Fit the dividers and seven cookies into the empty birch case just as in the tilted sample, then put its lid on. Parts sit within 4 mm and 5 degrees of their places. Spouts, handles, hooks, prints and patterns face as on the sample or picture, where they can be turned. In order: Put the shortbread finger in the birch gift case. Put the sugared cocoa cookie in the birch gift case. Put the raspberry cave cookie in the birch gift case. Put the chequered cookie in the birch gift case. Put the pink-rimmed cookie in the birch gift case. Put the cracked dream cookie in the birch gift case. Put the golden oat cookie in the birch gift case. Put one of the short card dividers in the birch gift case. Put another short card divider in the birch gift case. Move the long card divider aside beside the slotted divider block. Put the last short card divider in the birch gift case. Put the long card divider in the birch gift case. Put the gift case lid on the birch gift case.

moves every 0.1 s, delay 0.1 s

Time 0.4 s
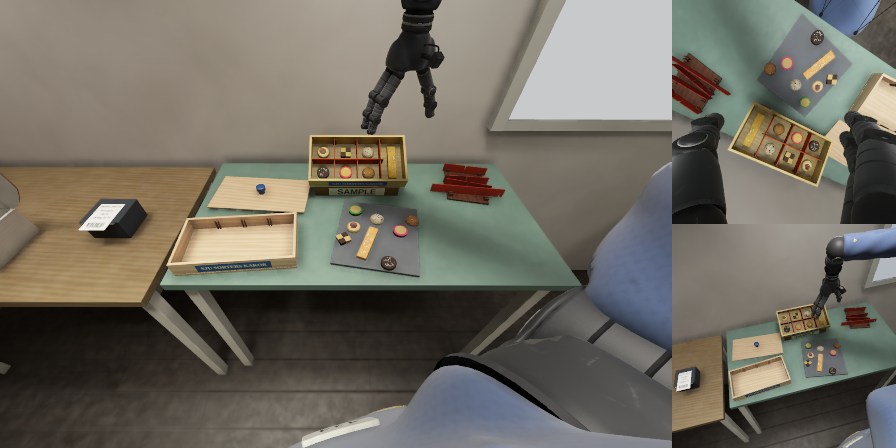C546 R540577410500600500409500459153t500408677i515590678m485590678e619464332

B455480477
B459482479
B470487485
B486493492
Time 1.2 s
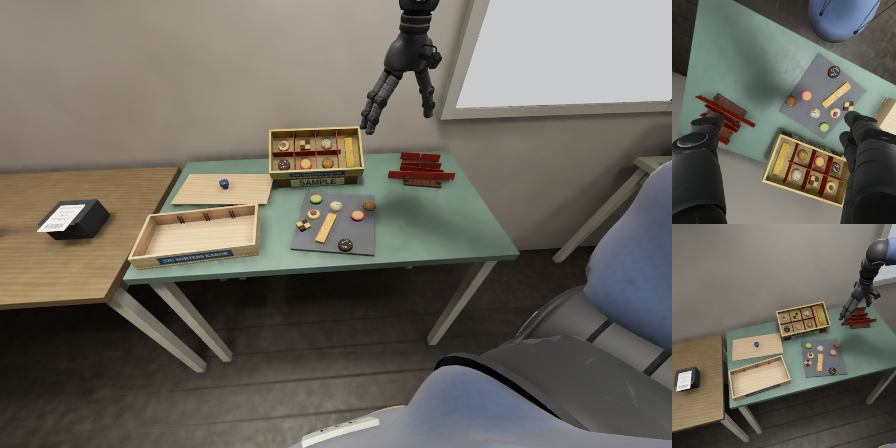C546 R539578411500600500409500459153t500408677i515590678m485590678e617464334

hold
hold
hold
hold
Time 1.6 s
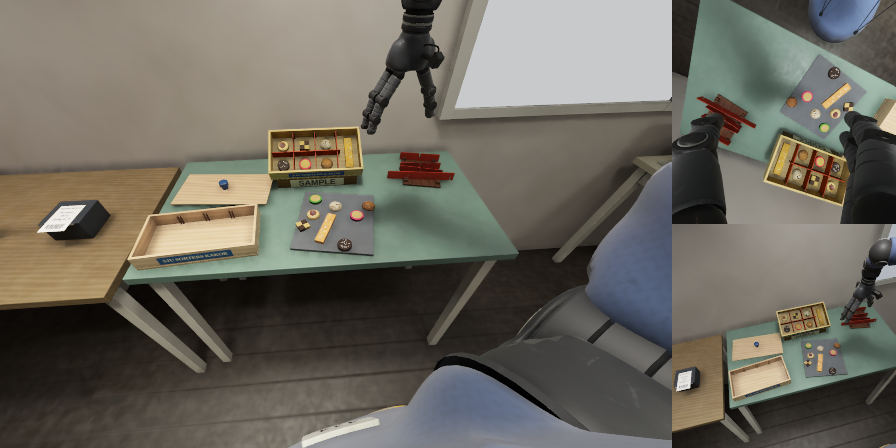C546 R539577411499600500409499459153t500408677i515590678m485590678e616464334

hold
hold
hold
hold
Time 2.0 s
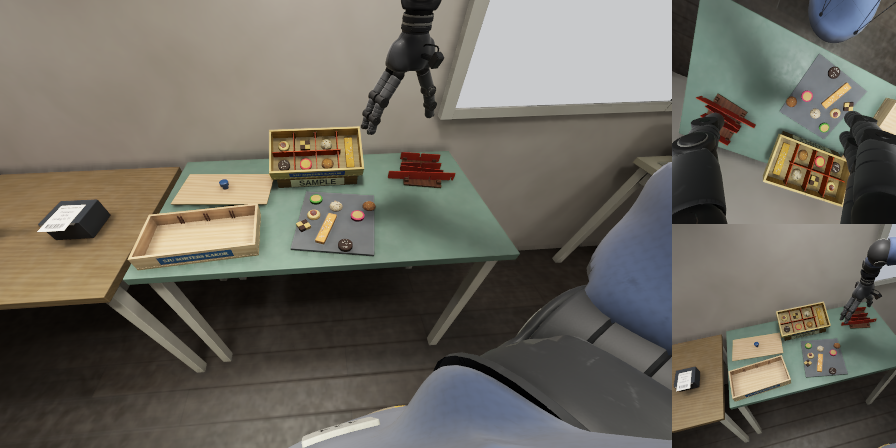C546 R539577411499600500409500459153t500408677i515590678m485590678e617464334

R500498499
R502498499
R503498498
R504498498500501501500
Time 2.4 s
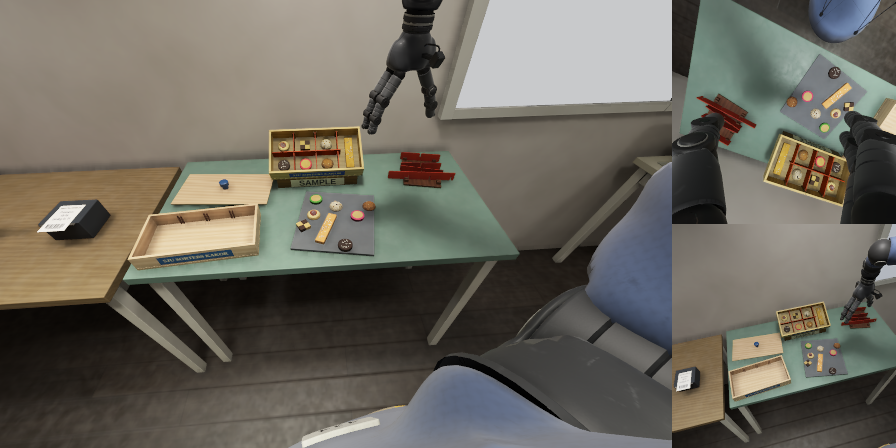C546 R540577411499600500409499459153t500408677i515590678m485590678e617464334

R505497498
R506497498
R507496498501501501500
R507496498
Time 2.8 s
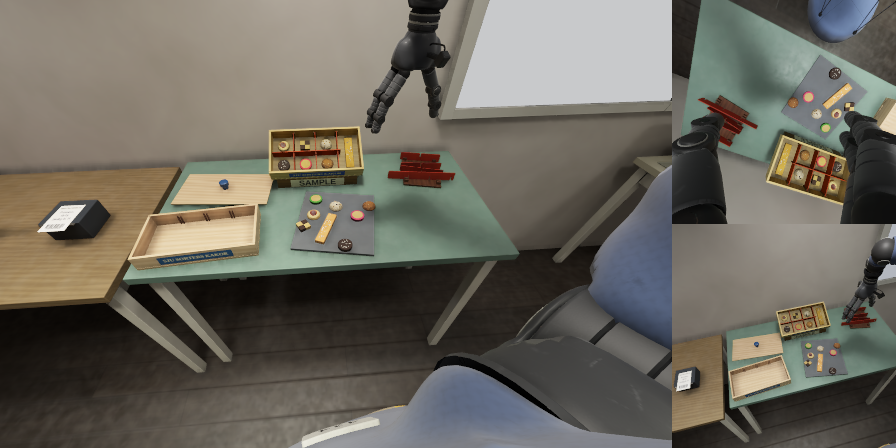C546 R543576411498600500408498460153t500408677i515590678m485590678e620465332

R509497498500501501500
R509497498500501501500e508503495
R510497498e510503494
R511496497501501501500e512504494
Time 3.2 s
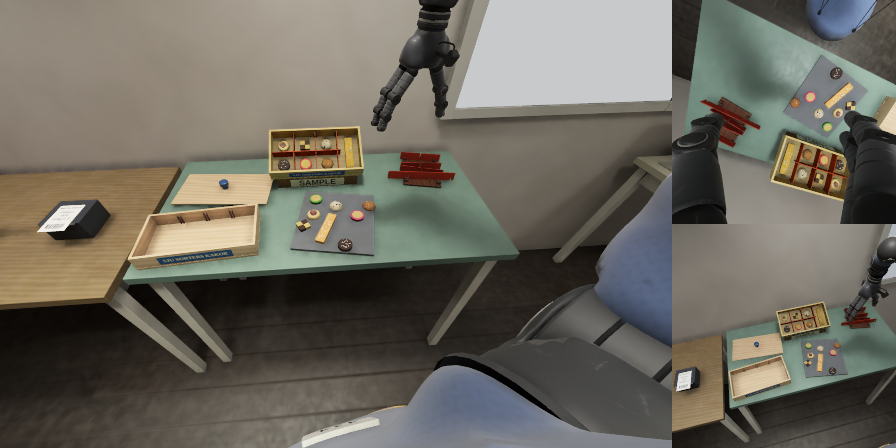C546 R547575410496600501408497462153t500408677i515590678m485590678e624466329

R512497497500501502500e514506494
R513497497500501502500e514507493
R513497497500502502500e514507493
R513497497500502502500e515508493
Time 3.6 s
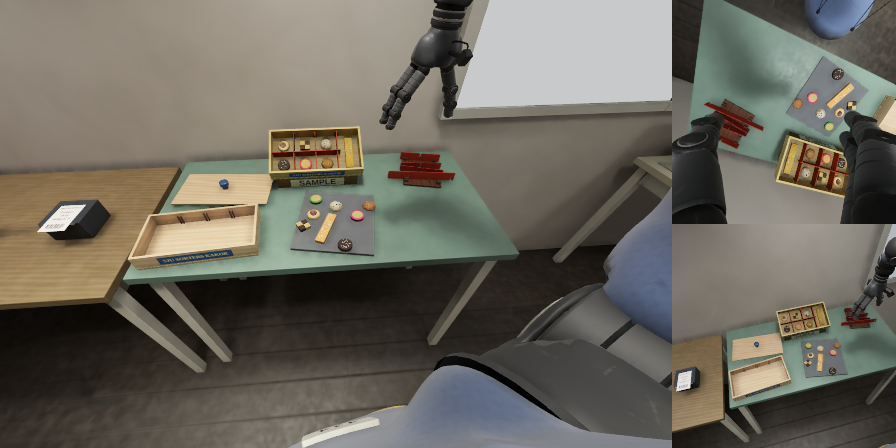C546 R552575410493600501407494463153t500408677i515590678m485590678e630468326

R513498496500501502500e515508493
R514499496500501502500e516509492
R514498496501501503500e517510491
R515499495500502503500
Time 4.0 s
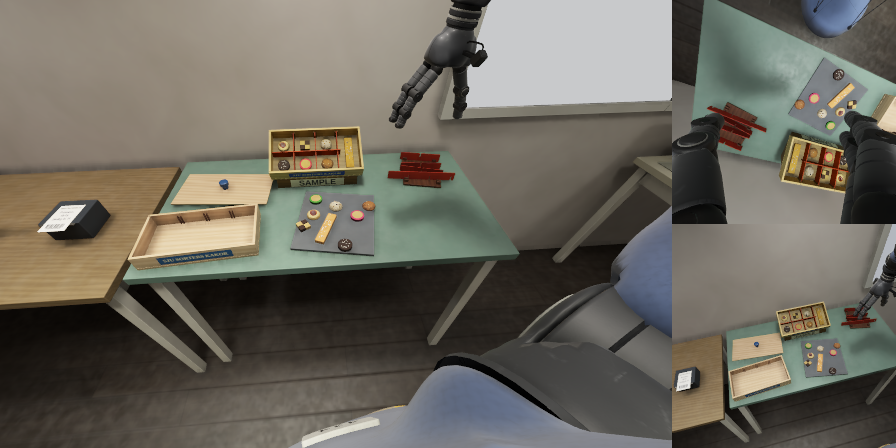C546 R558575409489599501407490465153t500408677i515590678m485590678e637472322

R515499495500502503500
R515501495500501503500
R514501495500501503500
R514502494500501503500e516512491
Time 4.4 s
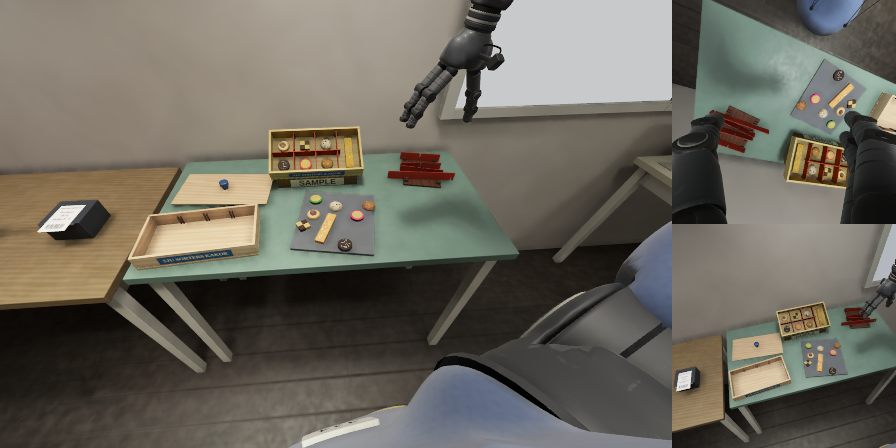C546 R564576407484599502407486467153t500408677i515590678m485590678e645477317

R513502494500501503500
R513503494500501504500
R512504494500501504500
R512505493500500504500e518518491
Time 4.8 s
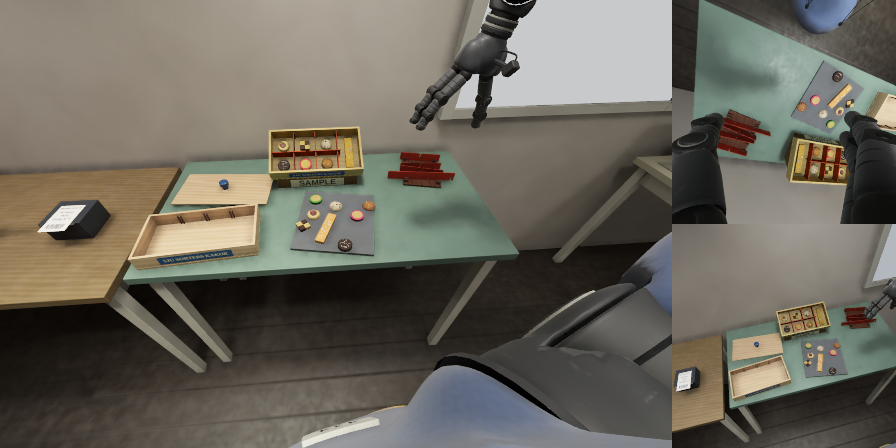C546 R570578405478598502407480468153t500408677i515590678m485590678e652484313

R511505493500500504500e516517491
R509506493499500504500
R508507493499500505500
R507508493500499505500
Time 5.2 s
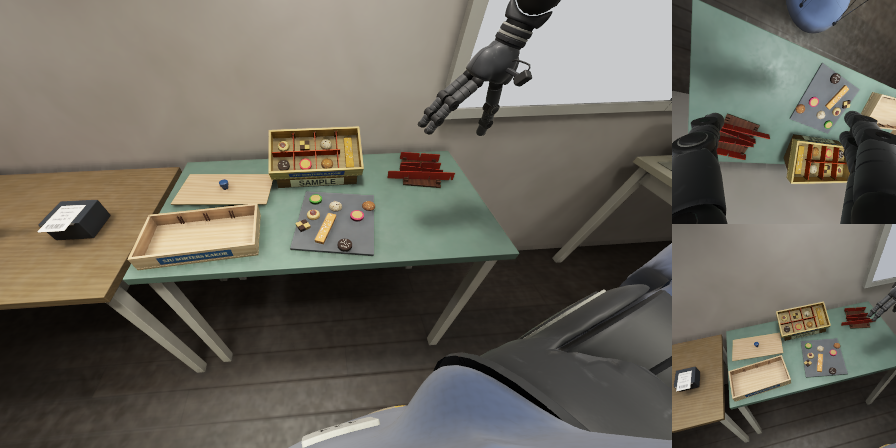C546 R574581403472596501409474469153t500408677i515590678m485590678e659491309

R507509493500499505500
R506510493500499505500
R504511493500498505500
R503512493500497504500
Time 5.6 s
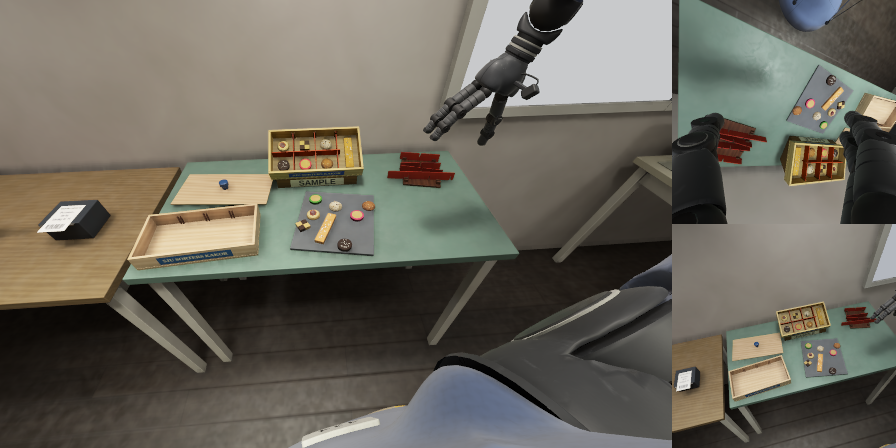C546 R577585401465593501412467467153t500408677i515590678m485590678e666502306

R502513494500497504500
R500513494501497505500
R499514494501496505500e512528498
R498515494501495504500e510527500
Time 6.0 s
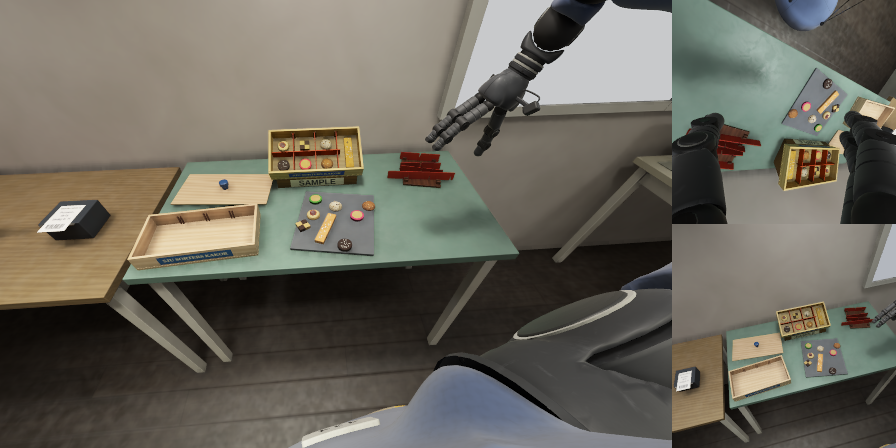C546 R577592399458591500416461462153t500408677i515590678m485590678e671513304

R496515495501495504500e508527502
R495516495501494504500e508528502
R494516495502494504500e507528502
R492517495502493504500e506528504
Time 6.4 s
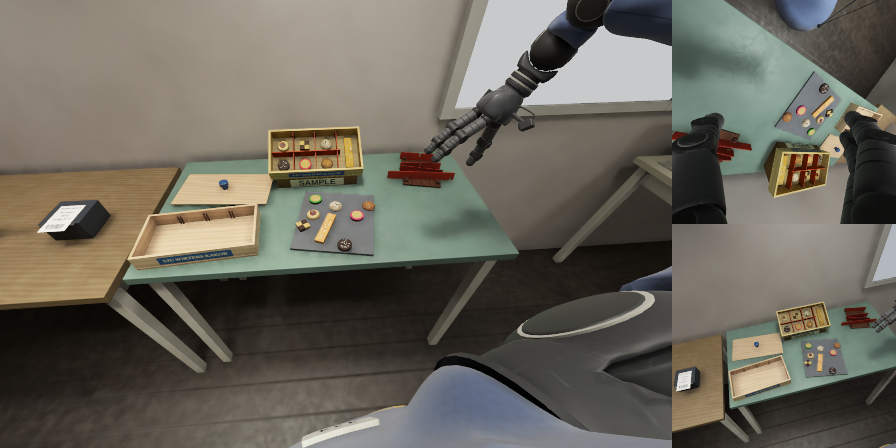C546 R575599397453588498422457454153t500408677i515590678m485590678e674524305

R489516496502493504500e505527505
R488516496502493504500e503526506
R486516496502492504500e503527507
R484516496503491505500e501527508
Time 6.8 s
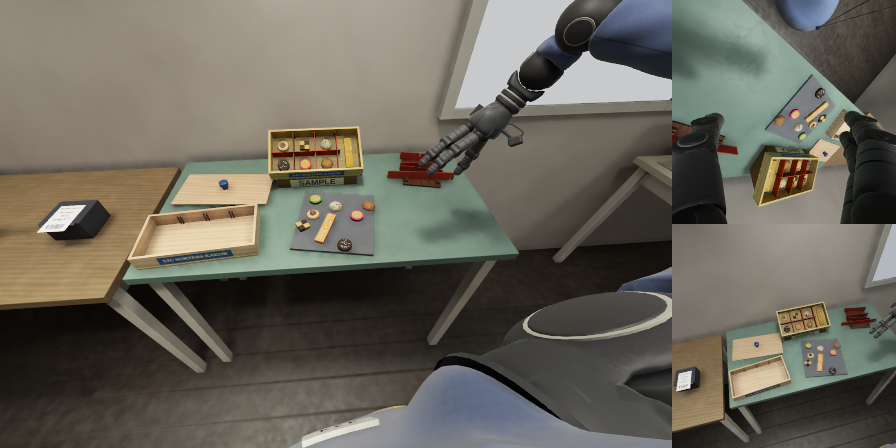C546 R570606396448585495430454445153t500408677i515590678m485590678e676535308

R482516496503491505500e500526509
R480514495503492504500e499523509
R479513495503492503500e498523511
R477513496503491504500e497524513
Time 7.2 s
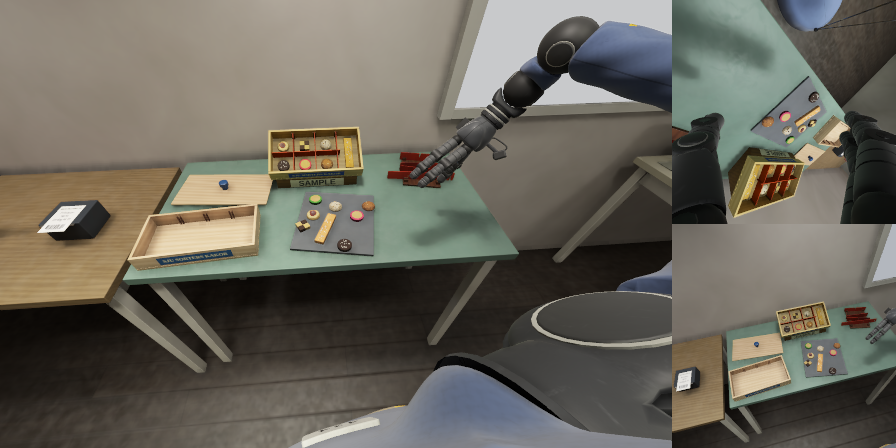C546 R562613395443582492441453435153t500408677i515590678m485590678e675546312

R476512497503490504500e495521515
R475512496504490504500e493520516
R474511495504490504500
R472509495505489504500
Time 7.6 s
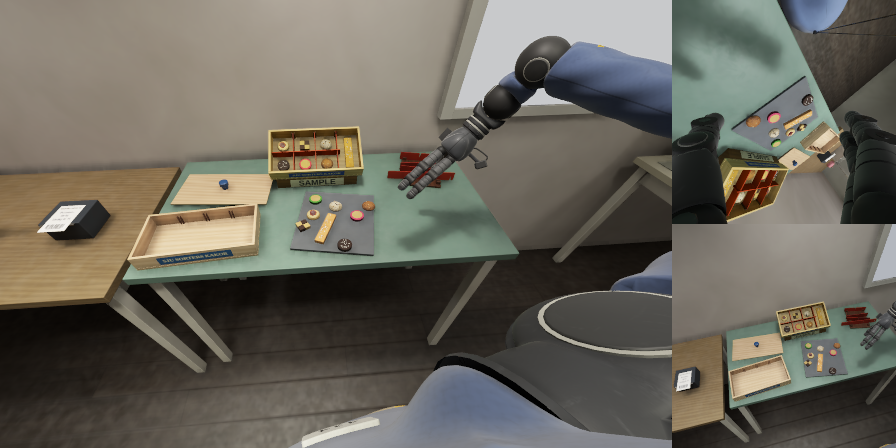C546 R552618394440579487454453425153t500408677i515590678m485590678e673555318

R471509495504489503500
R471508495504489503500e489516519
R470506495505489503500e489512518
R470505494505489503500e488510519
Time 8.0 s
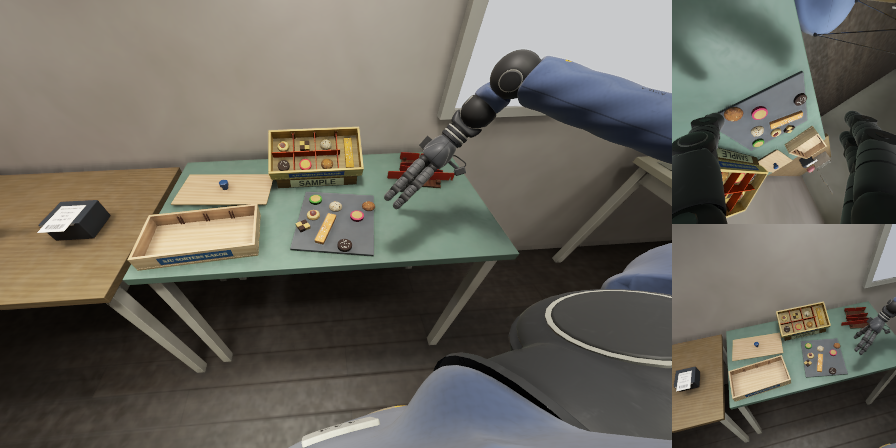C546 R541623392439577483469457415153t500408677i515590678m485590678e668563327

R470505493505488503500e487510519
R470504494505488503500e486507520
R470503494505489502500e485507520
R470502493505489502500e484506522
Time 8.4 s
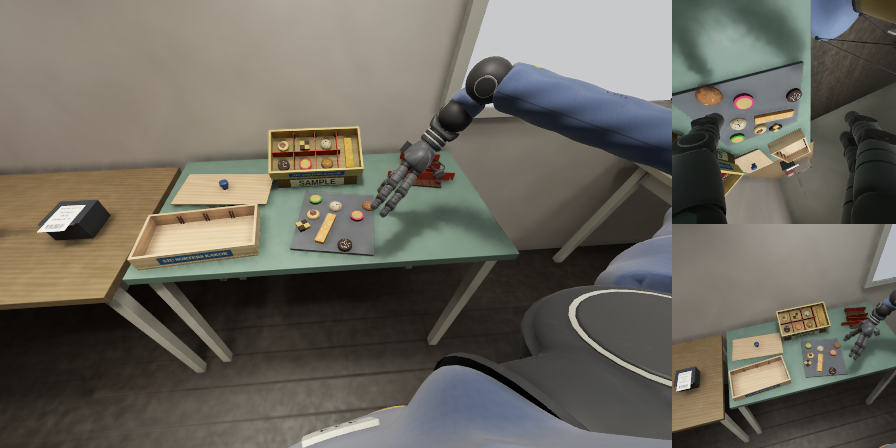C546 R528625390440577478486462409153t500408677i515590678m485590678e661566336

R471501493506488502500e484504520
R472500493506488502500e484502519
R472500492506488501500e483499519
R473500492506488501500e482498521
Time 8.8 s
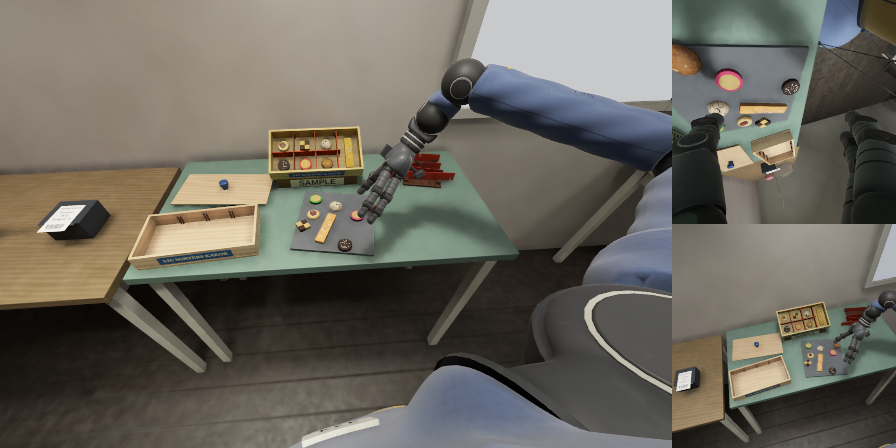C546 R516626387442577474503470405153t500408677i515590678m485590678e654567345

R474499493506488501500e482499519
R476498493506489501500e483495519
R476498492506489500500e482492518
R477498492506488500500e481491518
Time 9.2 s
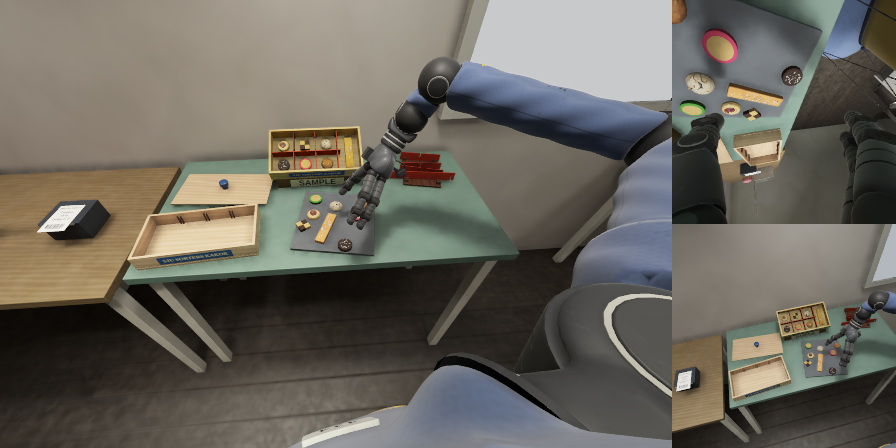C546 R506626385446579471519478404153t500408677i515590678m485590678e646565354

R478498492506488500500e481492517
R480497493506489500500e482491517
R481496493507489500500e483489516
R482497493507489499500e482487516
